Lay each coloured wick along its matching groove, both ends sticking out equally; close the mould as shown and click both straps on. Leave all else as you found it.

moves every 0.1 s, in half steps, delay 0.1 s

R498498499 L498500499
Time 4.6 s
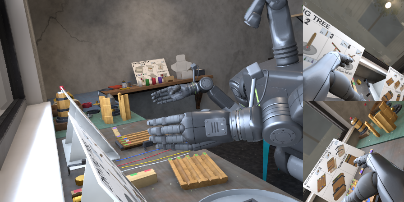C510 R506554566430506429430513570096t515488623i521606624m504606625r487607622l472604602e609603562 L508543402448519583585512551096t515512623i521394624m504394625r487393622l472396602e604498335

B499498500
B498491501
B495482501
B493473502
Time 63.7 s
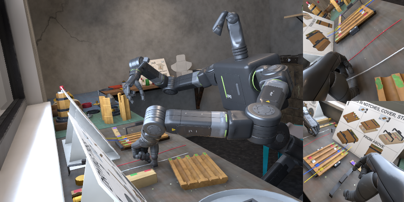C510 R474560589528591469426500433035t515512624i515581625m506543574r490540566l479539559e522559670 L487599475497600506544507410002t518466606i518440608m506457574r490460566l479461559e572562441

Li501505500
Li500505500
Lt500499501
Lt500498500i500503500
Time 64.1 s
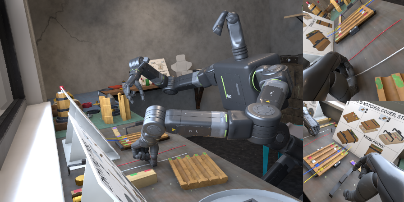C510 R474560589528591469426500433035t515512624i515581625m506543574r490540566l479539559e522559670 L487599475497600506544507410000t518462606i519446608m506457574r490460566l479461559e572562441

Lt500497500
Lt500497500
Lt500496501i501504500
hold
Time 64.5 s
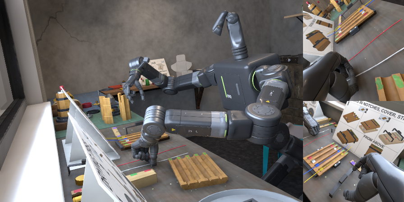C510 R474560589528591469426500433035t515512624i515581625m506543574r490540566l479539559e522559670 L487599475497600506544507410000t518460606i519448608m506457574r490460566l479461559e572562441

Lt500496500i501504499
L503506500498500499500t500498498i500503498
Lt500495497i500505497m500500497r500500497l500500498
L503504500
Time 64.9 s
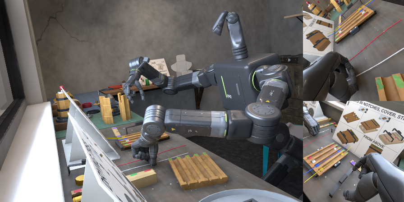C510 R474560589528591469426500433035t515512624i515581625m506543574r490540566l479539559e522559670 L487599475497600506544506410000t518460607i519449608m506457574r490460566l479461559e572561441

L503494500m500500497r500500497l501500497e500492497
L503484500m500500497r500500497e500486497
L505474504m500500497l501499498
L509466509499500502500m500500497r500500497l500500498
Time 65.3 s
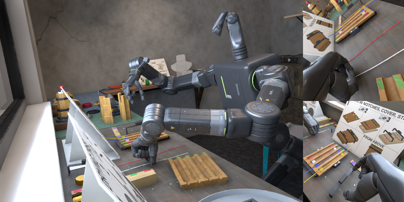C510 R474560589528591469426500433035t515512624i515581625m506543574r490540566l479539559e522558670 L487597475498600505544506410000t517460607i519449608m507457569r490460561l479461556e572559441

L514456515498500503500m500500497l500500498
L517442520496498505500m500500497r500499497l500499498
L524432525496498505500m500499498
L525428530495498506500m500499498l500499499
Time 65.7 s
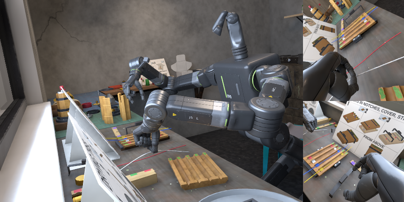C510 R474560589528591469426500433035t515512624i515581625m506543574r490540566l479539559e522559670 L490587478495600503545505411000t517460607i519449608m507457566r490459559l479460553e574557439

L523428536495498506500r500499499l500499499
L517432547495500506500
L506444564495500506500r500499499e484472505
L493462577494498508500
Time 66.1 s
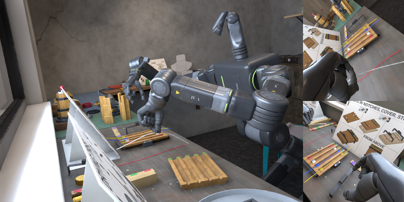C510 R474560589528591469426500433035t515512624i515581625m506543574r490540566l479539559e522559670 L494573487490599499545504411000t517460607i519449608m507456564r490458558l478459552e575551438

L481480587494498508500
L473494592494498508500
L468502591494498508500
L468504591496498509500
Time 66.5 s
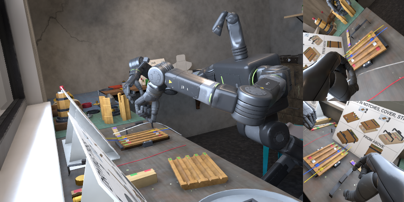C510 R474560589528591469426500433035t515512624i515581625m506543574r490540566l479539559e522559670 L489570506485599494546502411000t517460607i519449608m507456564r490458557l478459552e566548443

L470502589496498509500e448488544
L471502588495498506500
L475502576495498506500
L480502562497498508500
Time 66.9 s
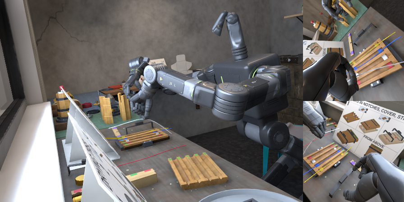C510 R474560589528591469426500433035t515512624i515581625m506543574r490540566l479539559e522559670 L482571525480597491548501412000t517460607i519449608m507456564r490458557l478459552e554546453

L485500544
L493500527499500504500
L499500512
L502498504
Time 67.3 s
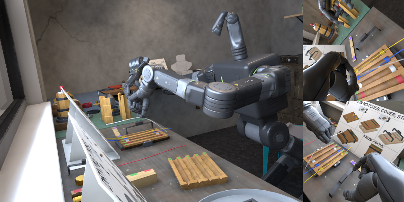C510 R474560589528591469426500433035t515512624i515581625m506543574r490540566l479539559e522559670 L479571533477597489548502412000t517460607i519449608m507456564r490458557l478459552e549545460

hold
hold
hold
hold
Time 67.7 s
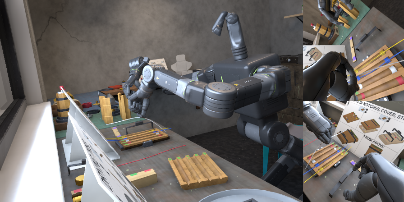C510 R474560589528591469426500433035t515512624i515581625m506543574r490540566l479539559e522559670 L479571534476597489548502412000t517460607i519449608m507456564r490458557l478459552e548545460

hold
hold
hold
hold
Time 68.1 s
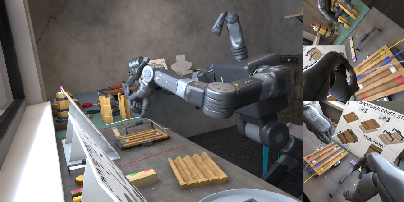C510 R474560589528591469426500433035t515512624i515581625m506543574r490540566l479539559e522559670 L479571534476597489548502412000t517460607i519449608m507456564r490458557l478459552e548545460

hold
hold
hold
hold
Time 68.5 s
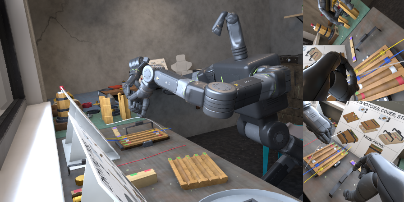C510 R474560589528591469426500433035t515512624i515581625m506543574r490540566l479539559e522559670 L479571534476597489548502412000t517460607i519449608m507456564r490458557l478459552e548545460

L500502497502502494500
L496508495504504488500
L495516496506506485500
L496526495508504486500
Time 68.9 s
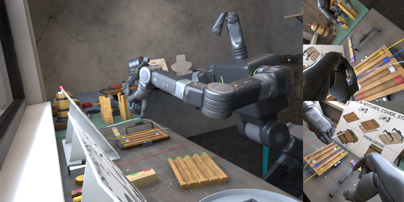C510 R474560589528591469426500433035t515512624i515581625m506543574r490540566l479539559e522559670 L478573533482598491546501411000t517460607i519449608m507456564r490458557l478459552e548546461

L498534496507502488500
L500538497505502489500
L501536498503500492500
L503530500502500494500
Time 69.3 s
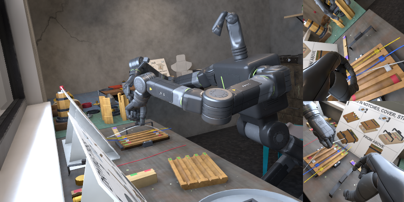C510 R474560589528591469426500433035t515512624i515581625m506543574r490540566l479539559e522559670 L477581533491600496545500411000t517460607i519449608m507456564r490458557l478459552e547550463

L504528501502500494500e500510503
L506526499504500495500
L506526499504500495500
L506526499502500494500
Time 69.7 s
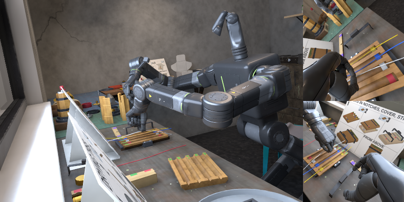C510 R474560589528591468426500433035t515512624i515581625m506543574r490540566l479539559e522559670 L478587533495600498545500411000t517460607i519449608m507456564r490458557l478459552e547553463

L503524500501500496500
L501518498502500497500
L503510500
hold
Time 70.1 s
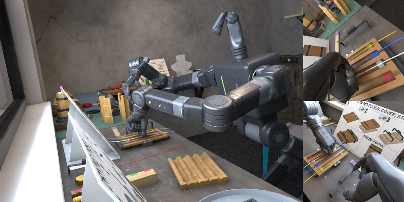C510 R474560589528591469426500433035t515512624i515581625m506543574r490540566l479539559e522559670 L478592533499600499545500411000t517460607i519449608m507456564r490458557l478459552e547557464

hold
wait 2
L502498497
hold
hold
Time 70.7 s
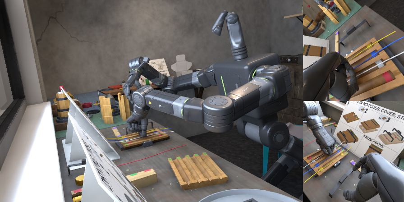C510 R474560589528591469426500433035t515512624i515581625m506543574r490540566l479539559e522559670 L478592533499600499545500411000t517460607i519449608m507456564r490458557l478459552e547557463

hold
Lt501496497i501503497m500500501r500500501l500500501
Lt500501498i500498498m500499503r500500503l501502502
Lt500506499i499492499m500501504r500501504l500501503
Lt500507500i499491500m500501508r500502507l500502505
Lt500506501i499493501
Lm499500505l501501504
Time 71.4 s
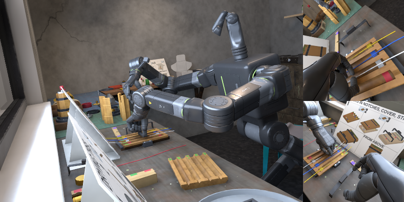C510 R474560589528591469426500433035t515512624i515581625m506543574r490540566l479539559e522559670 L478592533499600499545500411000t518464606i518442607m507457570r490459562l478460556e547557463

L501490498r500500502l501500502
L501478498m500500501r500500501
L503460500
L504442498
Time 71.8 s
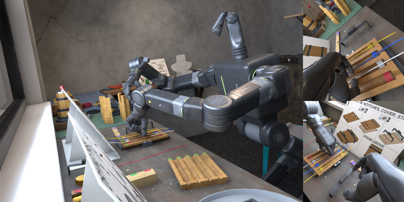C510 R474560589528591469426500433035t515512624i515581625m506543574r490540566l479539559e522559670 L478590533498600499545500411004t518467606i518439608m506457574r490460566l479461559e547556463

L509438481499496502500
L516450450497492508500e524472463
L524472423496488512500e546484440
L530492408495486514500
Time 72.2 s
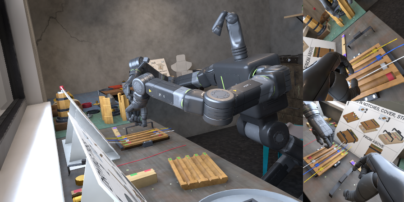C510 R474560589528591468426500433035t515512624i515581625m506543574r490540566l479539559e522558670 L480579529496600498547500412004t518467606i518439608m506457574r490460566l479461559e549550460

L532506402495486514500
L531508404495486516500
L529508405494486515500
L529508412495488514500
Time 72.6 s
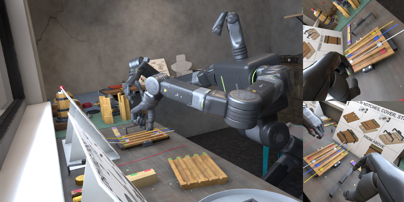C510 R474560589528591469426500433035t515512624i515581625m506543574r490540566l479539559e522559670 L485579508485599494556503417004t518467606i518439608m506457574r490460566l479461559e564551445

L523506430496490509500
L516504455498492506500
L509500474e521494488
L503500490499498502500
